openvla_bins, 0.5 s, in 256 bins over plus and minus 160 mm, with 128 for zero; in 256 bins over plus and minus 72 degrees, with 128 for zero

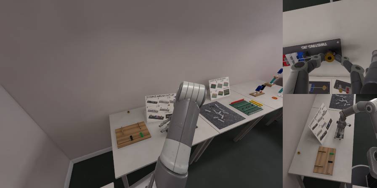R 310 330 915, 0 84 55, -99 8 -11, 29, tips 0 -28 176, 30 125 157, 0 25 178, -30 124 157. Camera 850, 0 -84 -55

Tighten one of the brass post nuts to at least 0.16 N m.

129 128 128 128 148 141 19 128 139 124 128 116 137 128 115 123 128 119 135
